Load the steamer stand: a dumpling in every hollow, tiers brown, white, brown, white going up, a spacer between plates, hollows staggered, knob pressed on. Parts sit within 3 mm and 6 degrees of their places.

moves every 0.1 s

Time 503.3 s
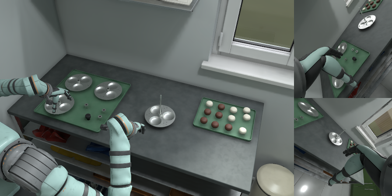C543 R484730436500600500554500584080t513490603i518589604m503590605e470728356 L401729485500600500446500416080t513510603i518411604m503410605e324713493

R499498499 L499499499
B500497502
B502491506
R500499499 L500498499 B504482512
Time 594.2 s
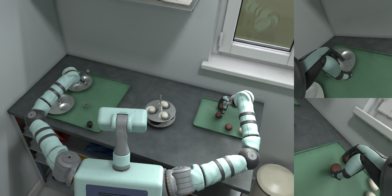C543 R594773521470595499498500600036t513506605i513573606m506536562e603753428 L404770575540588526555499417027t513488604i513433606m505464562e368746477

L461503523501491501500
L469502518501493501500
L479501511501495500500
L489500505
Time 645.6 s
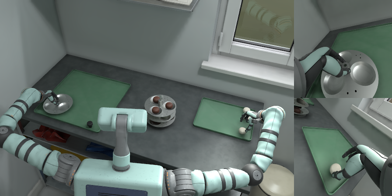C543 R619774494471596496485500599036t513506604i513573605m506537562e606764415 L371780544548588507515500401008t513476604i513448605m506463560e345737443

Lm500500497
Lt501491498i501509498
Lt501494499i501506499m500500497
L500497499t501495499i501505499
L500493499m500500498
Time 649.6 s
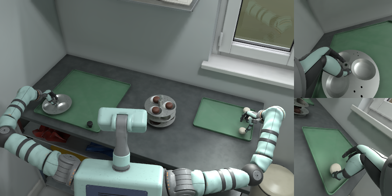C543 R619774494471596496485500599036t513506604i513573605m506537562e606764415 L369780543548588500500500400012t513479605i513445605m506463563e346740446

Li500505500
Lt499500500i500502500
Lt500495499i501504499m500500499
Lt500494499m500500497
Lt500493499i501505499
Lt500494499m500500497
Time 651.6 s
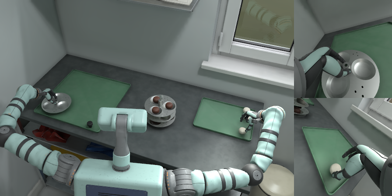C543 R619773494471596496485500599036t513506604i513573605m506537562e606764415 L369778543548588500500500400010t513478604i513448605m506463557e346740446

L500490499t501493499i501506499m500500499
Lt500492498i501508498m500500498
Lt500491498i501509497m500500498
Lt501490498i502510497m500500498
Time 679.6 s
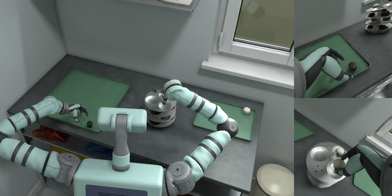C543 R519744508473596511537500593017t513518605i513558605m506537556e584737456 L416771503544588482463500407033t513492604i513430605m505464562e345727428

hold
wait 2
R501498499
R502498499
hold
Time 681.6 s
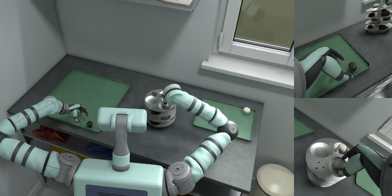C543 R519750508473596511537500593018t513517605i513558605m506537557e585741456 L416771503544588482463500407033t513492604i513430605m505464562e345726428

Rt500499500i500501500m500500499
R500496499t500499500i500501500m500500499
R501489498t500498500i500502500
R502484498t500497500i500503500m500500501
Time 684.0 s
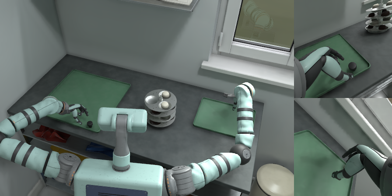C543 R615768525495600502537500593036t513506605i513573605m506536563e598760438 L416771503544588483463500407033t513492604i513430605m505464562e345727428

R544512509499500496500
R540511509499500496500
R530508508
R520505505500501497500
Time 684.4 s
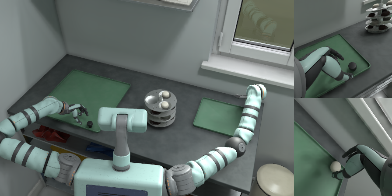C543 R632773529498600500536500593036t513506605i513573605m506536563e594757446 L416771503544588482463500407033t513492604i513430605m505464562e345727428

R509501502
hold
R499498500
hold
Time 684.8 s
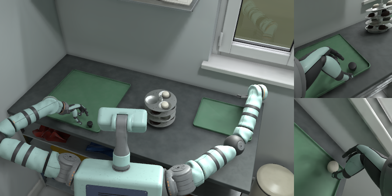C543 R634774530500600500537500593036t513506605i513573605m506536563e593756448 L416771503544588483463500407033t513492604i513430605m505464562e345727428

hold
hold
hold
R498498498
R497498498
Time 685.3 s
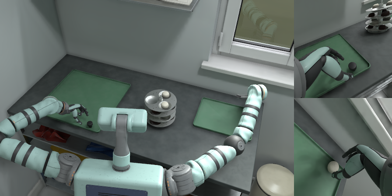C543 R633774530500600500537500593036t513506605i513573605m506536563e593756448 L416771503544588482463500407033t513492604i513430605m505464562e345727428

hold
hold
R498503498t500502500i500497500
R498510498t500504500i500495500
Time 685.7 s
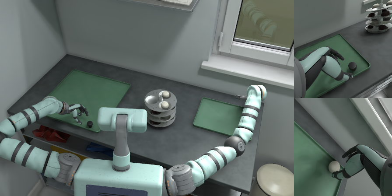C543 R633775530500600500537500593034t513507605i513571605m506536563e594757447 L416771503544588482463500407033t513492604i513430605m505464562e345727428

R499513499t500504500i500495500
R499512499t500504500i500495500
R499510498t500504500i500495500
R499506498t500504500i500495500
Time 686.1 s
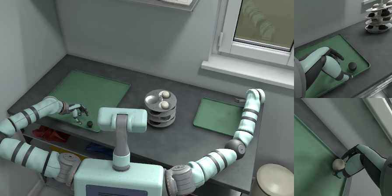C543 R633781530500600500537500593026t513512605i513565605m506536563e594761445 L416771503544588482463500407033t513492604i513430605m505464562e345727428

R499502499t500504500i500495500
R499500499t500504500i500495500
Rt500504500i500501500
Rt500504500i500501500
Rt499505500
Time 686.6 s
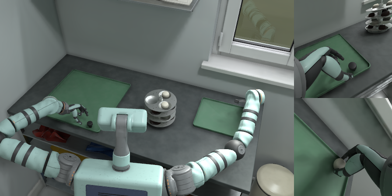C543 R633781530500600501537500593021t513516605i512563605m506536563e594761445 L416771503544588482463500407033t513492604i513430605m505464562e345727428

Rt500502500i501497500
Rt500505499i501493499m500500498
Rt501506499i501491499m500500497
R499496499t501508498i501490498
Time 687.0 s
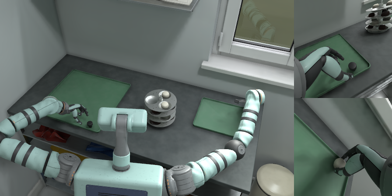C543 R633781530500600501537500593019t513518605i513562605m506537561e594761445 L416771503544588482463500407033t513492604i513430605m505464562e345727428

R499493498i501490498m500500497
R497482497t501508498m500500497
R493471496500499500500
R480467493500496500500m500500497
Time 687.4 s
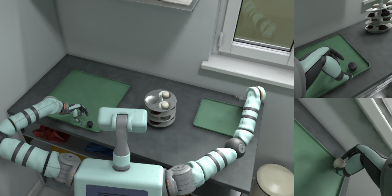C543 R632775529500600500537500593017t513519604i513560605m506537558e594758446 L416771503544588482463500407033t513492604i513430605m505464562e345727428

R465467490500494500500
R456472487500492500500
R451477486500490501500m500500498
R449480486500490501500
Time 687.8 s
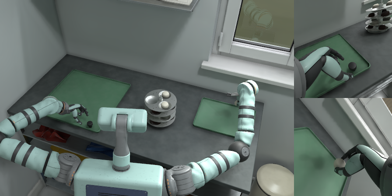C543 R614763524500600501525499597016t513520604i513560605m506537555e598758440 L416771503544588482463500407033t513492604i513430605m505464562e345727428

R449481485499490501500
R448481485499490501500m500501499
R448481485500490501500
R449480485500489501500
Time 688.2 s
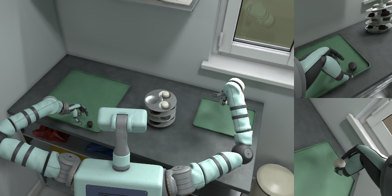C543 R592755518501600501511499599016t513520604i513559605m506537553e600755436 L416771503544588482463500407033t513492604i513430605m505464562e345727428

R448480485499489501500
R448480486499490501500
R449481486500490502500e494490512
R449481485500489502500e492490515
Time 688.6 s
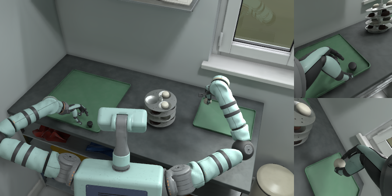C543 R569747512501600501496500600016t513520604i513559605m506538553e599749438 L416771503544588482463500407033t513492604i513430605m505464562e345727428

R449481485500489501500e491489516
R448480485500490501500
R448480486499490501500
R447482491499490501500
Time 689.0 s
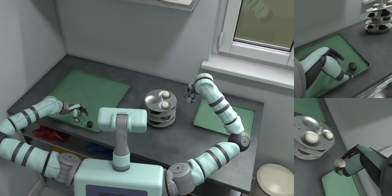C543 R547739505501600500481500598016t513520604i513559605m506538553e594742445 L416771503544588482463500407033t513492604i513430605m505464562e345727428

R446485496500490501500e476488531
R446489504500489501500e471493535
R447493512500489501500e465497538
R449496519500490501500e461502538
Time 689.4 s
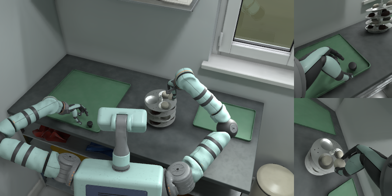C543 R524735507501600500465501594016t513520604i513559605m506538553e582738459 L416771503544588482463500407033t513492604i513430605m505464562e345727428

R451500523500490501500e459507536
R455506524501491501500
R463512521501491501500
R479517513501493501500
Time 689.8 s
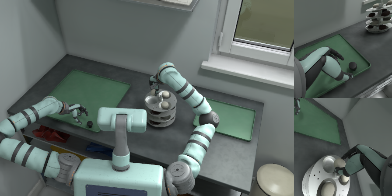C543 R504738517500600499452501588016t513520604i513559605m506538553e565741471 L415771503544588482463500407033t513492604i513430605m505464562e345727428

R495519505501495500500
R501512500
hold
hold
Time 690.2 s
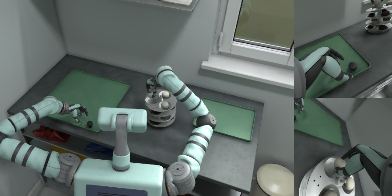C543 R502743519500600500449500586016t513520604i513559605m506538553e565746472 L416771503544588482463500407033t513492604i513430605m505464562e345727428

R501499499500500501500
R501499499
hold
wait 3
R502498499
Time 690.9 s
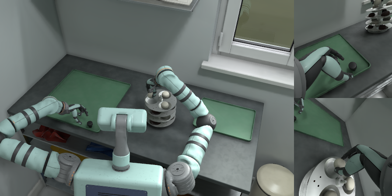C543 R502743519500600500449500586016t513520604i513559605m506538553e565746472 L416771503544588482463500407033t513492604i513430605m505464562e345727428

R503498499
hold
R501499498
hold
hold
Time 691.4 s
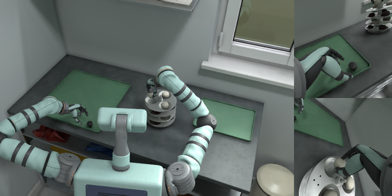C543 R503744519500600500449500586016t513520604i513559605m506538553e565746472 L416771503544588482463500407033t513492604i513430605m505464562e345727428

R500503498t501506499m500500499
R500508497t501505499i500494499
R501511497i500495499m500500501e500513501
R501510497e499513501
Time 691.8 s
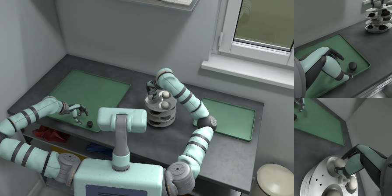C543 R502747518500600500449500586016t514520604i513559605m506538553e566749472 L416771503544588482463500407033t513492604i513430605m505464562e345727428

R500507498t500504500
R500503498
R501501499i501496500m500500501
Rt500505499
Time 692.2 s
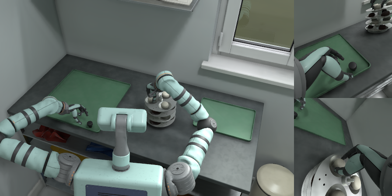C543 R502750518500600500449500586017t514519605i513559605m506538554e566751472 L416771503544588482463500407033t513492604i513430605m505464562e345727428

hold
Rt500506499i500494499
Rt500504499i500495499 L501499499t500496500i500503500
R501499498t500501500i500498500 L507503499t500494500i500505500
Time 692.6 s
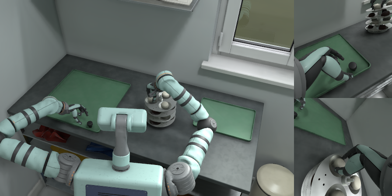C543 R502750518500600500449500586016t514520604i513560605m506538555e566751472 L416771503544588482463500407032t513491604i513430605m505464562e345727428

Rt500499500i501501500 L513508500
R501498499t500499500i500502500 L514512501t500495500i500505500
R501496499t500498500i500502500 L512515500t500496500i500505500
R500490499t500497500i500503500 L508513499t500496500i500505500
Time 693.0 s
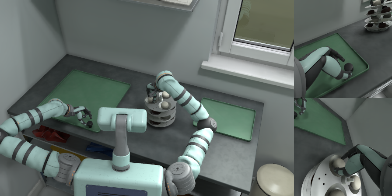C543 R502749518500600500449500586019t514518604i513562605m506538555e566751472 L421777504544588482463500407022t513485604i513436605m505464562e345730434

R501483498t500494500i500505500m500500501 L503509499t500497500i500505500
R504479498t499489500i500510500m500499504 L500504499t500497500i500505500
R510478498t499487500i500512500m500499505 Lt500497500i500505500
R524483498m500500505 Lt500496500i500506500
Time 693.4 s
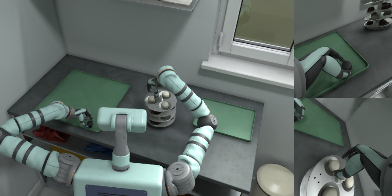C543 R504742518499600500449500586034t513508605i513572606m506537558e566745471 L422780504544588482463500407016t513482604i513442606m505464562e345730435

R539490498i500505500m500500504e518503489 Lt500501500i500501500
R547495498e521508487 Lt500497500i500504499
R550498498e524509484 Lt500492498i501508497m500500498
R550499497e523508483 Lt500488498i501510497m500500497
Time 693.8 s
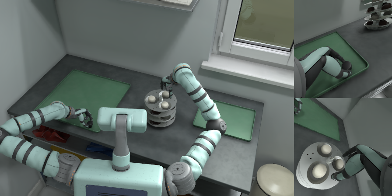C543 R523739518499600500449499586041t513502604i513577606m506537562e576747465 L422780504544588482463500407015t513482604i513444605m505464562e345730435

R550499497e520507483
R550499498e517506484 L500496499t501489498i501510498m500500497
R549499498e515507485 L501493498
R549499498e513505487 L502484499m500500497
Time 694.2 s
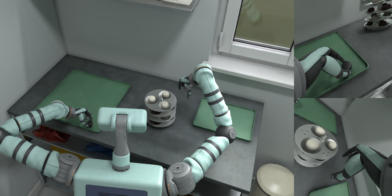C543 R545739518499600500448499586042t513502604i513577606m506537562e585749457 L422779504544588483463500407014t513481604i513444605m505463558e345730435

R548499498e511503488 L506475500
R546499498e508501490 L518470502500498500500
R542499497e506501492 L530470503500496500500m500500498
R532499498 L539474505500495500500
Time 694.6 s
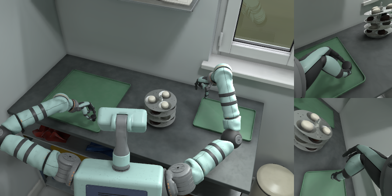C543 R566739517499600500448499586042t513502604i513577606m506537562e590750451 L429767505545588484466500406014t513481604i513444605m505463556e346732441

R522500499 L545477506500494499500e520514551
R511499499 L547478506500493499500m500499498e527508552
R503498498 L547478505500493500500
L546479505501493499500
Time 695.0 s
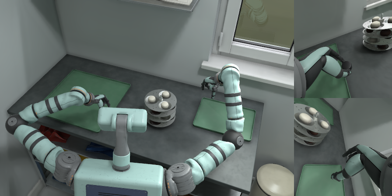C543 R572740518499600500449500586042t513502604i513577606m506537562e591749450 L450758509546588487475499403014t513481604i513444605m505463553e356736463

L546479505501493499500
L546479505500493499500
L546479505500494500500
L546479505500494500500
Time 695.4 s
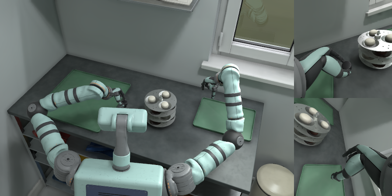C543 R572740517500600500449500586042t513502604i513577606m506537562e591749450 L471749512547588492485499401014t513481604i513444605m505462553e375732479

L546479505501493499500
L545479506501493499500
L544480506500494499500
R499498499 L542481505500494499500
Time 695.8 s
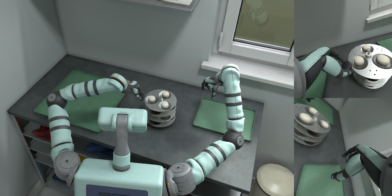C543 R572740517499600500449500586042t513502604i513577606m506537562e591749450 L491741515547588497494500400014t513481604i513444605m505462553e397723486

L538482505500494499500
L529485504500495499500
L519490502500497499500
L509494501
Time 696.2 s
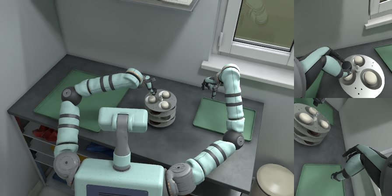C543 R572740517499600500449500586042t513502604i513577606m506537562e591749450 L505735517547588500501499400014t513481604i513444605m505462553e413718486

hold
L498499499501500499500
L498499499
hold
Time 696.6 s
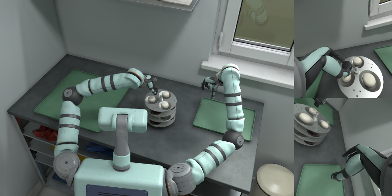C543 R572740518499600500449500586042t513502604i513577606m506537562e591749450 L506735518548588501501500400014t513481604i513444605m505462553e414718486

hold
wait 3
R498498499
R497498499 L498498499
hold
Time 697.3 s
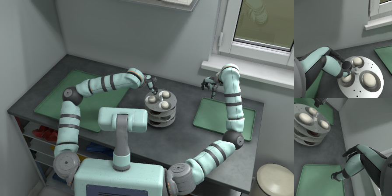C543 R572740518499600500449500586042t513502604i513577606m506537562e591749450 L506735518548588501501500400014t513481604i513444605m505462553e413718486

hold
hold
R486498502499500502500t500505500i500496500
R471499505498500504500i500491500
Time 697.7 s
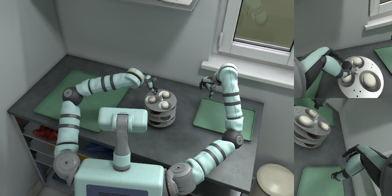C543 R568740518497600499449500586038t513504605i513574606m506537562e590749451 L506734518548588501501500400014t513481604i513444605m505462553e413718486

R461500507497500505500i500497500
R456500509496500506500t500504500i500497500
R454500509496500507500i500497500e481504521
R453500509497500507500t500503500e479506522
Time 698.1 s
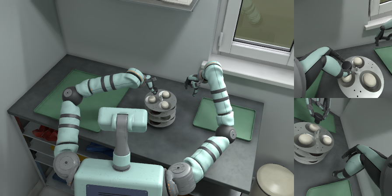C543 R548741522488599493449500586031t513509604i513569606m506537562e585749458 L506734518548588501501500400014t513481604i513444605m505462553e413718486

R453501509497500507500t500502500e479505521
R454501509496500507500t500507499i500494499m500500498e478504520
R456500509496500507500t500501500i500499500m499500500e477503519
R461499507497500506500i500501500m500500501e479504516
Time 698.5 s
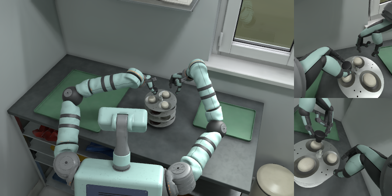C543 R528742526479597486448501586026t513512604i513565605m505537561e575750466 L506735518548588501501500400014t513481604i513444605m505462553e413718486

R469499505498500505500 Lt500489497
R479500503499500503500
R489499501500500502500
hold
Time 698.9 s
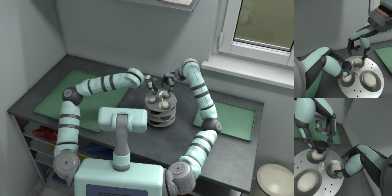C543 R521742528475596485448500586028t512511604i513567605m506537563e571751469 L506735518548588501501500400014t512480604i512444606m505462553e413718486

hold
hold
hold
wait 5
R499504498
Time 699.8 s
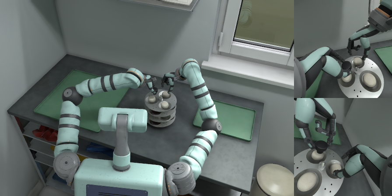C543 R521742528475596485448500586028t512511604i513567605m506537563e571751469 L506735518548588501501500400014t512480604i512444606m505462553e413718486

R499510498
R500512499
R500513499
R499510499
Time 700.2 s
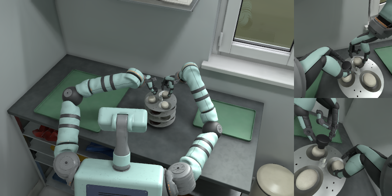C543 R521748527475596485449500586028t512511604i513567605m506537563e572755468 L506735518548588501501500400014t512480604i512444606m505462553e413718486

R499506499
R499502499
hold
hold
Rt500503500i500497500
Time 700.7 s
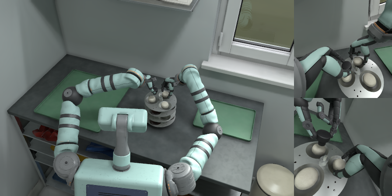C543 R521750528475596485448500586028t513511604i513567605m506537563e572757468 L506734518548588501501500400014t512480604i512444606m505462553e413718486

R499498499t500505500i500495500
Rt500501500i500495500
Rt500499500i500495500
R499499498i500494500
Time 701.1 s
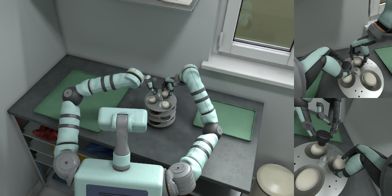C543 R521750528475596485449500586024t512513605i513562606m506537563e572757468 L506735518548588501501500400014t512480604i512444606m505462553e413718486

Ri500494500
Ri500496500
R499498499t500505500i500497499m500500499
Rt501508499i501496498m500500497
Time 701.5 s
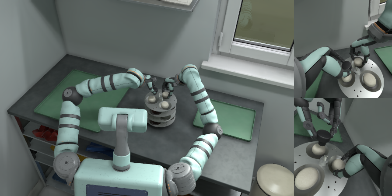C543 R521750527475596485449500586023t512512605i513558606m506537562e572757468 L506735518548588501501500400014t512480604i512444606m505462553e413718486

Rt501509499i501495499
R499498499m500500497
R499497499t500506499m500500497
Ri500494499
